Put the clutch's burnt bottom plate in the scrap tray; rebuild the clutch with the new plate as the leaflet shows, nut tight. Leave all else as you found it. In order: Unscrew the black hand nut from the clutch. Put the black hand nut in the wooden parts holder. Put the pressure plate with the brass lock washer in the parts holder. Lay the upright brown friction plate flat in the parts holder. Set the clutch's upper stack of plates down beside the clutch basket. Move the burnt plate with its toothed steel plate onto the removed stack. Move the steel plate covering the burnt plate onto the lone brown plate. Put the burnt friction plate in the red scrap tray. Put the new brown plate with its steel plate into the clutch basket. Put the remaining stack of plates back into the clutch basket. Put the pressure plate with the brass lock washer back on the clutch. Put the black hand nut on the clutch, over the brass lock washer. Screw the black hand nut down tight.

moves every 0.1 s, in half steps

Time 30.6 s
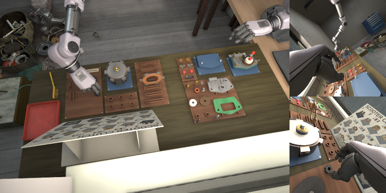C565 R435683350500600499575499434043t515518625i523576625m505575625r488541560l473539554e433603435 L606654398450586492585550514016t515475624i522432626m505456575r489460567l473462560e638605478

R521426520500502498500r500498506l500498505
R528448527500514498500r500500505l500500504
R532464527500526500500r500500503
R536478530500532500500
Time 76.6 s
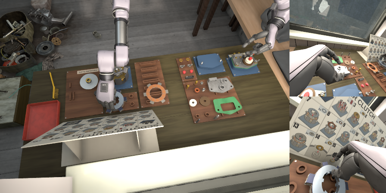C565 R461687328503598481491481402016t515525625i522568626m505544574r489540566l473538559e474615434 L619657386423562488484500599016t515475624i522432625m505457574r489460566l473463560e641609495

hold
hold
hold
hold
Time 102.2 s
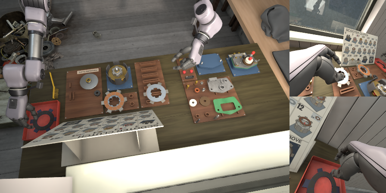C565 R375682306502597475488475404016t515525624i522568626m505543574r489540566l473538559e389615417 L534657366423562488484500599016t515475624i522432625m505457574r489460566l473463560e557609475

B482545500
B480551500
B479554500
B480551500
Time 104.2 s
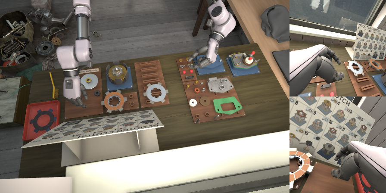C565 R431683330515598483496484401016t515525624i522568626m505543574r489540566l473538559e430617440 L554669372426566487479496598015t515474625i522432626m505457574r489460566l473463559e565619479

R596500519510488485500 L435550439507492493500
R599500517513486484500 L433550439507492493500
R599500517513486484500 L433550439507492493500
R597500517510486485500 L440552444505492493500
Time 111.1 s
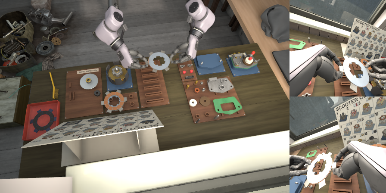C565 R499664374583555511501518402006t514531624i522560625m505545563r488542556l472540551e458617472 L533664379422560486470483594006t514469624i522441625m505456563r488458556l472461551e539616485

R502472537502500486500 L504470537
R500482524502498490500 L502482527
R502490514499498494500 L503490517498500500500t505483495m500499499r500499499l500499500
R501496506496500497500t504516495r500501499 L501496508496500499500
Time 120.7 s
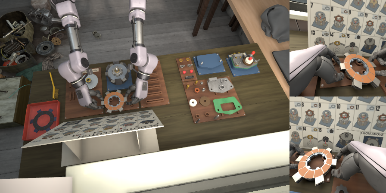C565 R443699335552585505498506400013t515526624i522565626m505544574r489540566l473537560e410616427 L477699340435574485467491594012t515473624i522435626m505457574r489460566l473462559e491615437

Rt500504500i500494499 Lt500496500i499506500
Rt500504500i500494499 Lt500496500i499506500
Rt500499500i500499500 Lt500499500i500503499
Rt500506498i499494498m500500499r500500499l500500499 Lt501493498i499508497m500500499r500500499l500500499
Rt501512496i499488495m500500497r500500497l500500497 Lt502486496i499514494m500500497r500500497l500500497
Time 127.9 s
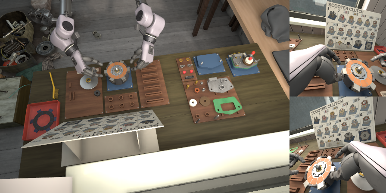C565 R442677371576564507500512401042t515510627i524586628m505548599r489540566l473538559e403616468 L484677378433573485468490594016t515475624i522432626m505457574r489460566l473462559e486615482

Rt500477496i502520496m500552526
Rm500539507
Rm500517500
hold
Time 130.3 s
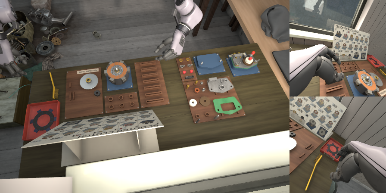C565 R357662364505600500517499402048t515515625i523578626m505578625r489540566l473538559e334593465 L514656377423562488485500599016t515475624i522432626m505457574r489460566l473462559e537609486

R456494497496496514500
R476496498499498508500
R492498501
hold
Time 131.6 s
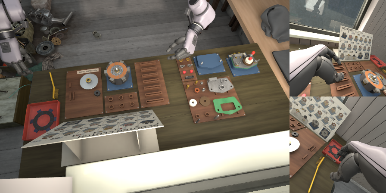C565 R368661365500600499518499402048t515515625i523578626m505578625r489540566l473538559e343588465 L531657379423562488485500599016t515475624i522432626m505457574r489460566l473462559e551609487

B504558499
B504563500
B505566500
B505568499
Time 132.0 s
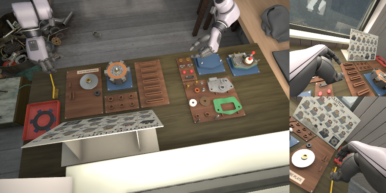C565 R396661368500600499518499402048t515515625i523578626m505578625r489540566l473538559e370588467 L559657381423562488485500599016t515475624i522432626m505457574r489460566l473462559e577609489

B505566499
B505563499
B504560499
B504554499
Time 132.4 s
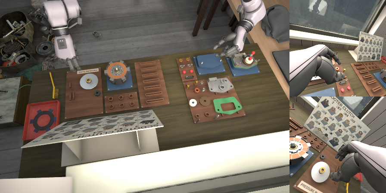C565 R423661370500600499518499402048t515515625i523578626m505578625r489540566l473538559e398588470 L586656383423562488485500599016t515475624i522432626m505457574r489460566l473462559e606609491

B503548500
B503539500
B502529500
B501519500
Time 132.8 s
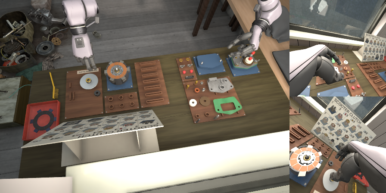C565 R439661371500600499518499402048t515515625i523578626m505578625r489540566l473538559e416589471 L602656384423562488485500599016t515475624i522432626m505457574r489460566l473462559e623609492

B501509500
hold
hold
hold
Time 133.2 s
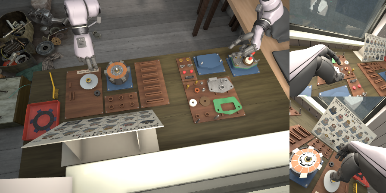C565 R440661371500600499518499402048t515515625i523578626m505578625r489540566l473538559e418589471 L603657384423562488485500599016t515475624i522432626m505457574r489460566l473462559e626609493

hold
hold
hold
R490512499
R479526495
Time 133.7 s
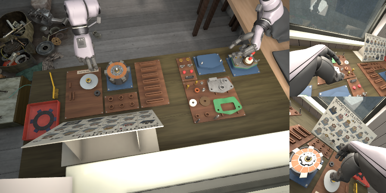C565 R439662371500600499518499402048t515515625i523578626m505578625r489540566l473538559e418589471 L603656384423562488485500599016t515475624i522432626m505457574r489460566l473462559e626609493

R465542491
R455554489
R449562486
R447568486500498500500
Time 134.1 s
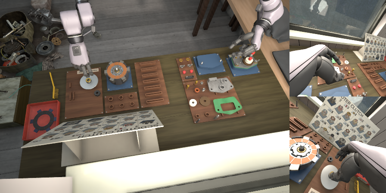C565 R430673369500600499518499402048t515515625i523578626m505578625r489540566l473538559e422593467 L603657384423562488485500599016t515475624i522432626m505457574r489460566l473462559e626609493

R457570490
R473566494
R486554498
R494536499
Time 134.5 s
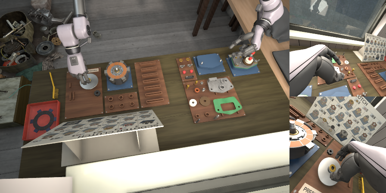C565 R424687367501600499519499402048t515515625i523578626m505578625r489540566l473538559e428600461 L603656384423562488485500599016t515475624i522432626m505457574r489460566l473462559e626609493

R498518500
hold
R500500500
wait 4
R498500500
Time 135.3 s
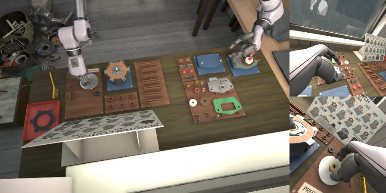C565 R423690367500600499519499402048t515515625i523578626m505578625r489540566l473538559e429601460 L603657384423562488485500599016t515475624i522432626m505457574r489460566l473462559e626609493

hold
hold
hold
R500512500t500502500i500497500m500498500
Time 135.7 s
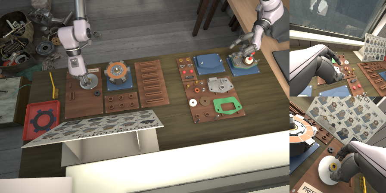C565 R423690367500600499519499402048t515515625i523578626m505578625r489540566l473538559e429601460 L603656384423562488485500599016t515475624i522432626m505457574r489460566l473462559e626609493

R500522500t500505500i499494500m500495500
R504524501t500505500i499494500m500495500
R502520500t500505500i499494500m500495500
R500512500t500505500i499493500m500495500
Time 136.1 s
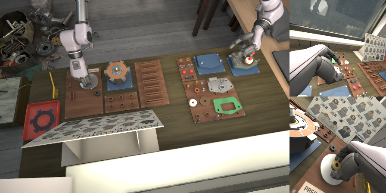C565 R423695367500600499519499402035t515521625i523570626m505572625r489540566l473538559e432604458 L603656384423562488485500599016t515475624i522432626m505457574r489460566l473462559e626609493

Rt500505500i499493500m500495500
Rt500505500i499493500m500495500
Rt500506499i499493499m500495500
Rt500506499i500498499m500495500
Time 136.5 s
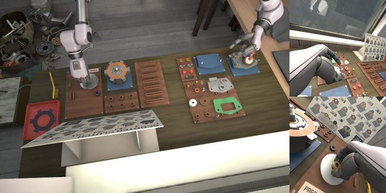C565 R423695367500600499519499402025t515525625i522564626m505566625r489540566l473538559e432604458 L603657384423562488485500599016t515475624i522432626m505457574r489460566l473462559e626609493

Rt500501500m500495500
Rt500501500i500497500m500499500
Rt501509498i499492498m500497498r500500499l500500499
Rt501517496i499489497m500494497r500500497l500500497
Rt502522493i499488496m500491496
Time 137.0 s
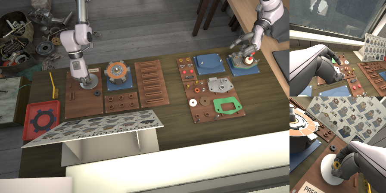C565 R423695367500600499519499402022t515527624i522563626m505564625r489540564l473538557e432604458 L603656384423562488485500599016t515475624i522432626m505457574r489460566l473462559e626609493

Rt502520494i499488496r500500497l500500498
Rt502520494i499487496m500490497r500500497l500500498
Rm500490496l500500498
R500498500r500500497l500500498
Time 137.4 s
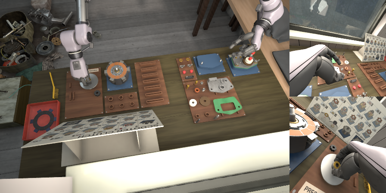C565 R423695367500600499519499402021t515527624i522563626m505564625r489540561l473538555e432604458 L603656384423562488485500599016t515475624i522432626m505457574r489460566l473462559e626609493

R500484500
R500466500r500501497l500501498
R502446500
R506432501
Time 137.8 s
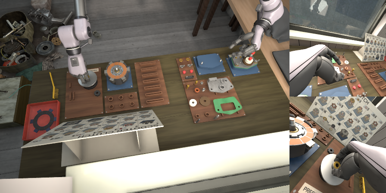C565 R424686367500600499519499402021t515527624i522563626m505564625r488541558l473539553e428601461 L603656384423562488485500599016t515475624i522432626m505457574r489460566l473462559e626609493

R516420502r500501498l500501498
R528416504
R549430509
R567456514
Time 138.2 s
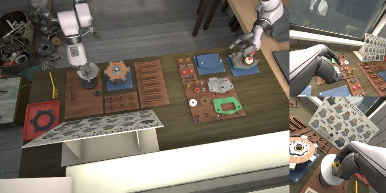C565 R432670369500600499519499402021t515527624i522563626m505564625r488542556l472540551e420592467 L603657384423562488485500599016t515475624i522432626m505457574r489460566l473462559e626609493

R581480514
R585496515
R585502515
R583502516
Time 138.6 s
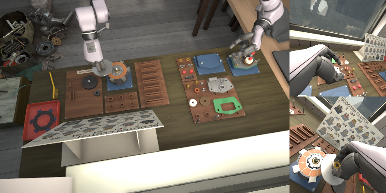C565 R449669372500600499519499402021t515527624i522563626m505564625r488542556l472540551e432600474 L603656384423562488485500599016t515475624i522432626m505457574r489460566l473462559e626609493

R575502513
R565502512
R545502509
R527500506
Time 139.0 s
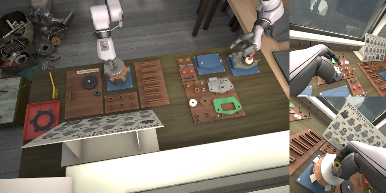C565 R461670374500600499519499402021t515527624i522563626m505564625r488542556l472540551e448608478 L603656384423562488485500599016t515475624i522432626m505457574r489460566l473462559e626609493

R512500502
R504500501
hold
hold
hold
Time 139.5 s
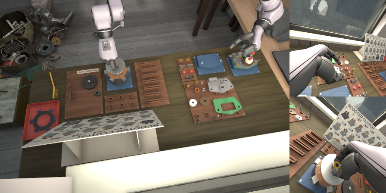C565 R463670375500600499519499402021t515527624i522563626m505564625r488542556l472540551e450609478 L603657384423562488485500599016t515475624i522432626m505457574r489460566l473462559e626609493

R500508498500500498500
R503516496
R502520498t503521494m500491497r500501500l500501500
R502520500
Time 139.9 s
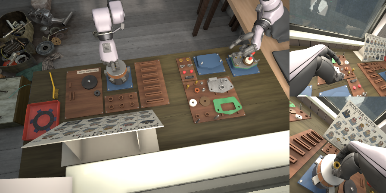C565 R463673374501600499519499402021t515527624i522563626m505564625r488543556l472540551e451610478 L603656384423562488485500599016t515475624i522432626m505457574r489460566l473462559e626609493

R500520500
R500520500
R500522500
R500518500
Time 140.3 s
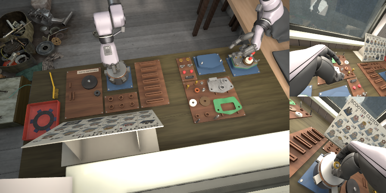C565 R463678374501600499519499402021t515527624i522563626m505564625r488543556l472541551e453611477 L603657384423562488485500599016t515475624i522432626m505457574r489460566l473462559e626609493

R500510500
hold
hold
Rt502516495i499491497m500493497
Rt501505499i500497499m500498499
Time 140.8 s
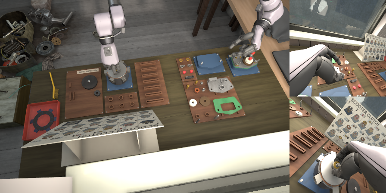C565 R463678374501600499519499402022t515527624i522563626m505564625r488543556l472541551e454611477 L603657384423562488485500599016t515475624i522432626m505457574r489460566l473462559e626609493

R498496500t500499500i500501500m500501500
R498492500
R500480500i500501500m500501500
R496466497t500499500m500501500
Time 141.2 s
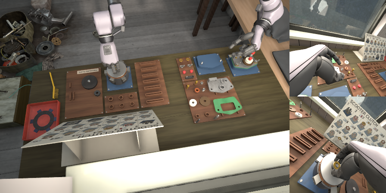C565 R463675374501600499519499402025t515525625i522565626m505566626r488543556l472541551e453611477 L603656384423562488485500599016t515475624i522432626m505457574r489460566l473462559e626609493

R478468483502494500500t500497500i500503500m500503500
R457480463500486500500t500494500i501508500m500506500r500499503l500499502
R439492447500482500500t500492500i501510500m500509500r500499505l501498505
R430502441500480500500i501509500m500508500r500499505l501498506
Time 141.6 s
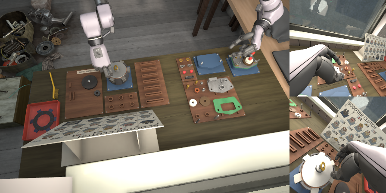C565 R453672365501600500529499404040t515518625i523574626m505573626r488542559l473539554e440607469 L603657384423562488485500599016t515475624i522432626m505457574r489460566l473462559e626609493

R430512439498478500500t500497500r500499505l500498505
R434524442498478502500r500499505l500499504
R441544449498484502500r500499504
R455562461500492500500
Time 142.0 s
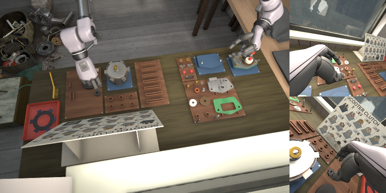C565 R439679354501600499542498409045t515516625i523577626m505577626r489541565l473537559e432604453 L603656384423562488485500599016t515475624i522432626m505457574r489460566l473462559e626609493

R471572476
R482572483
R489556490
R493536495
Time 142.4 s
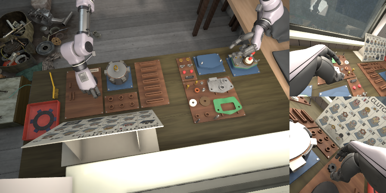C565 R436693350501600499542499409045t515516625i523577626m505577626r489540565l473537559e439608443 L603656384423562488485500599016t515475624i522432626m505457574r489460566l473462559e626609493

R496516497
hold
hold
R500512500t500502500i500496500m500498500
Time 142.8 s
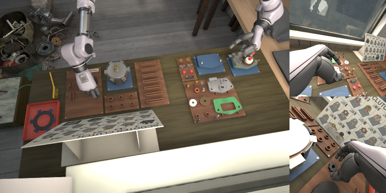C565 R435694350501600499542499409045t515517625i523577626m505577626r489540565l473537559e440608441 L603657384423562488485500599016t515475624i522432626m505457574r489460566l473462559e626609493

R502522500t500506500i499493500m500494500
R504524501
R502520500t500505500i499493500m500494500
R500512500t500505500i499493500m500494500
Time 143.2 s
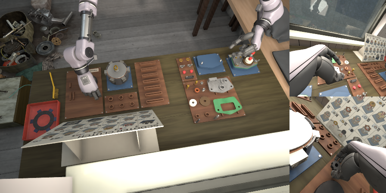C565 R436699350501600499542499409031t515523625i522568626m505569626r489540565l473537559e442609438 L603657384423562488485500599016t515475624i522432626m505457574r489460566l473462559e626609493

Rt500505500i499492500m500494500
Rt500505500i499492500m500494500
Rt500501500i500498499m500494500
Rt501506499i500495498m500498499
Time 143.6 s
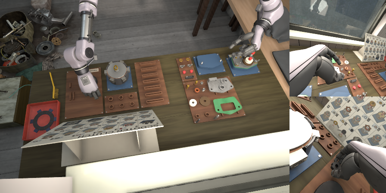C565 R436699350501600499542499409026t514523625i522564626m505564626r489540565l473537559e442609438 L603657384423562488485500599016t515475624i522432626m505457574r489460566l473462559e626609493

Rt502514497i499493498m500497498r500500498l500500498
Rt502521494i499490497m500494496r500500497
Ri499489497m500493497l500500497
Rt502520495i499488497m500491497r500500497
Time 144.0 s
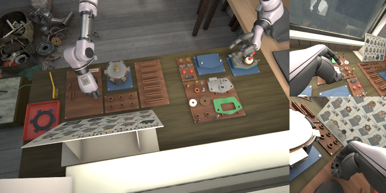C565 R436699350501600499542499409023t515526624i522563626m505565625r489540563l473538557e442609438 L603657384423562488485500599016t515475624i522432626m505457574r489460566l473462559e626609493

Rt502519495r500500497l500500498
Ri499488496l500500498
Rr500501497l500500498
hold
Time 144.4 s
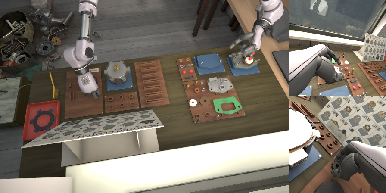C565 R436699350501600499542499409023t514525625i522563626m505564625r488541559l473537554e442609438 L603657384423562488485500599016t515475624i522432626m505457574r489460566l473462559e626609493

R500496500500498500500r500501497l500501498
R500482500500492500500
R500464500500484500500
R505444505500474500500r500501499l500501498
